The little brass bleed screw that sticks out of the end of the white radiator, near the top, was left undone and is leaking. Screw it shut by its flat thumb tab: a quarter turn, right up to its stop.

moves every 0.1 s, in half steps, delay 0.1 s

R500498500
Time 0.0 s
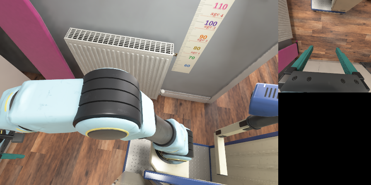C564 R404642261499600501484500401080e491555266

R506500508
R516500517498498501500
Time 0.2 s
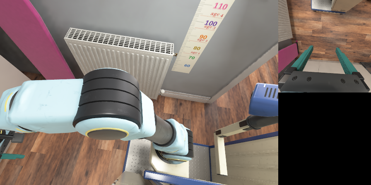C564 R404642261500600501484500401080e491555266

R529500530496496505500
R542502541494492505500
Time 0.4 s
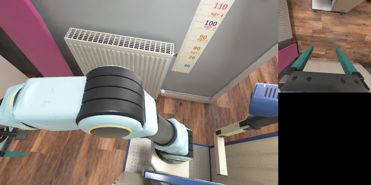C564 R406643263499600500485499401080e493554267

R553502554493492508500
R563504564491492509500
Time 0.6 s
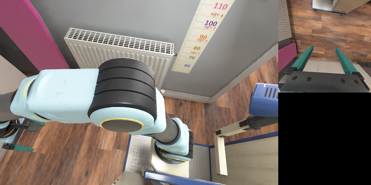C564 R411643268496600497488497401080e497552269

R572504568489492510500
R578506572489490510500
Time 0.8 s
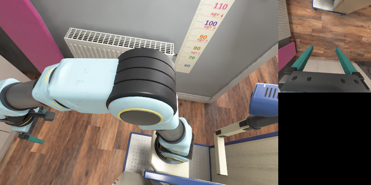C564 R418644275493600494491493401080e505549271

R583506572490492512500
R582506570491492514500
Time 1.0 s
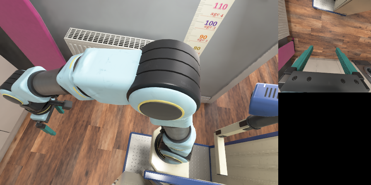C564 R427644283489599490495489401080e513546272

R584506569491494514500
R585506568491494514500
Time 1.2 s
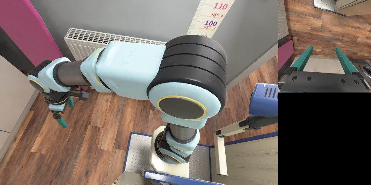C564 R435645290484598486498486401080e521544272

R586506565493496513500
R587506563493496513500
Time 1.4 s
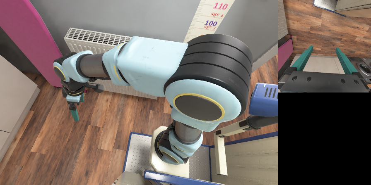C564 R445646297479596483501482402080e527542271

R589508562494498514500
R591508561493498517500
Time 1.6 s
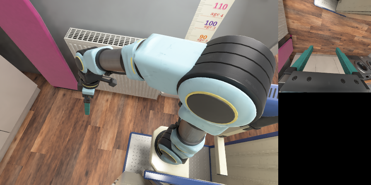C564 R454647304474595480503480402080e532541270

R589508557495498516500
R587508554496500514500
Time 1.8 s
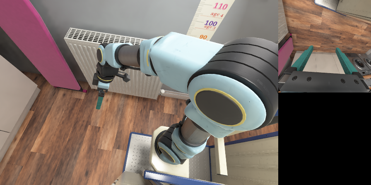C564 R464648310468592478505478403080e536541269

R586508552497500515500
R584508548495500516500
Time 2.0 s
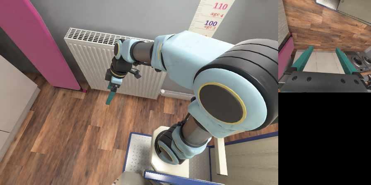C564 R474649316463590476506477403080e538541269

R586510548497502515500
R586510548497504515495
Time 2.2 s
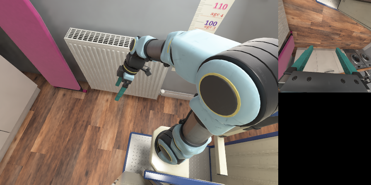C564 R483650321458587475507475403080e540541270

R588510547498504517500
R589510544499504519493
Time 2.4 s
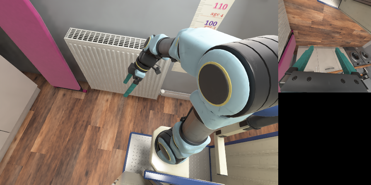C564 R492651326452584475507475403075e540541273

R591512545500504518500
R594512546500506518495
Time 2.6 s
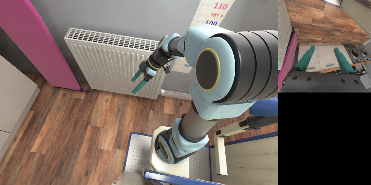C564 R502652330445580475507475403069e540541277

R597514546500506521500
R597514546500506521495
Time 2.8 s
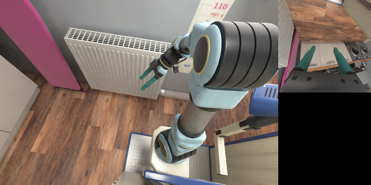C564 R513654335439576477507476403064e540543283

R597516546501508520500
R597516546502510521495
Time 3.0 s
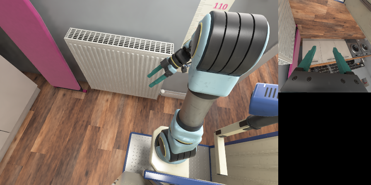C564 R523655340433571478506476403059e541545293

R597518546503510523500
R596518549503510523495
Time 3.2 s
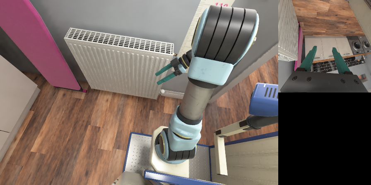C564 R534657345427565481505477403054e545549303

R595520552506510524500
R593522553506510524495
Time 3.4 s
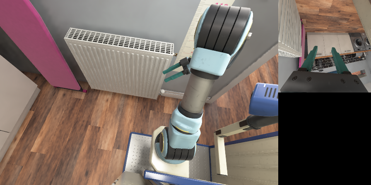C564 R544659350421559485503479402049e550554313

R589524557507510526500
R587526563507512526495e592576563
